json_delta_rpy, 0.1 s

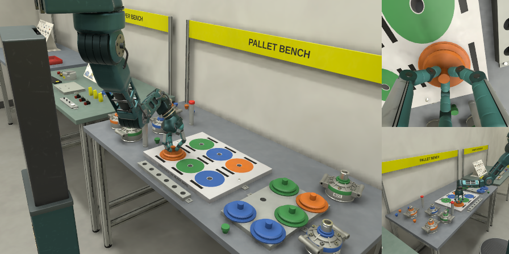R 437 293 36, 0 0 -100, -76 65 0, 17, tips 0 -18 152, 12 7 152, -15 9 152. Base. Camera -171 -945 764, 45 79 -41, 88 -48 2

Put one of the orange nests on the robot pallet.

{"arm": {"position": {"x": -0.2, "y": 0.0, "z": 0.9}, "grip": 0.13, "thumb": {"thumb_x": 0.0, "thumb_y": -0.9, "thumb_z": -0.5}, "index": {"index_x": 0.9, "index_y": 1.5, "index_z": -0.3}, "middle": {"middle_x": -1.1, "middle_y": 1.6, "middle_z": -0.4}}}
